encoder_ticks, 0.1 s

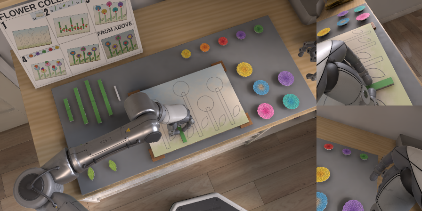R joints 61 99 -54 107 -83 52 -142, 568 -369 159, 2 28 -96, 100 -9 0, 40, tips 13 12 129, 16 89 130, 7 47 80, -11 44 72. L joints 66 59 -61 126 101 -56 2, 483 60 31, -28 -6 -96, -20 98 0, 0, tips 18 -38 122, 19 -62 124, 7 -47 75, -11 -44 67. Torso joints 576. Base. Camera 250 194 1089, 31 -7 -95, -24 -97 0
2744,3178,1437,3267,1098,2640,434,40,13,12,129,16,89,130,7,47,80,-11,44,72,2804,2715,1352,3480,3199,1414,2069,0,18,-38,122,19,-62,124,7,-47,75,-11,-44,67,576,0,0,2048

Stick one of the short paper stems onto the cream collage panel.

2745,3178,1437,3266,1098,2641,434,40,13,12,129,16,89,130,7,47,81,-11,44,72,2804,2715,1352,3480,3199,1414,2069,3,18,-37,122,19,-64,124,7,-47,75,-11,-44,66,576,0,0,2048
